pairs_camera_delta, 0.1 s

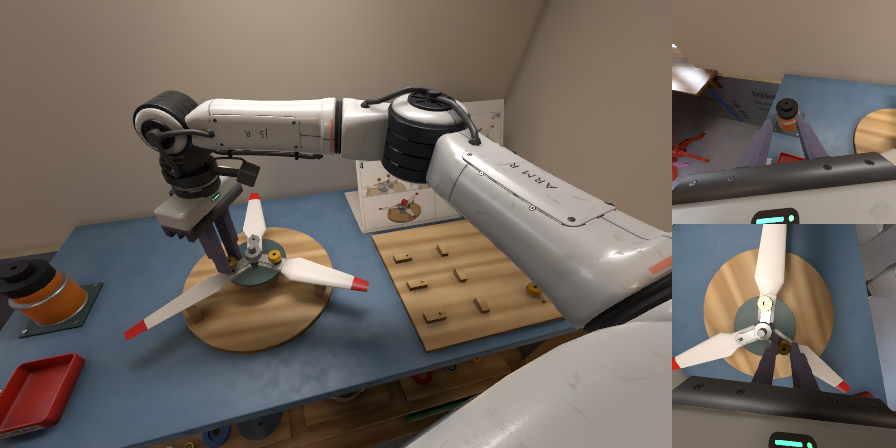R -200 68 501, 0 74 67, -29 64 -71, 23. L -490 71 320, -43 9 90, 82 -38 43, 43. Base. Head -28 42. Camera 492, 0 -74 -67

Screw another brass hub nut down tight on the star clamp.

R: position x=+0 y=+0 z=+0 rotation rx=+0.0 ry=+1.5 rz=+1.3 grip=-23 | base forward=+0 left=+0 turn_left=+0.0
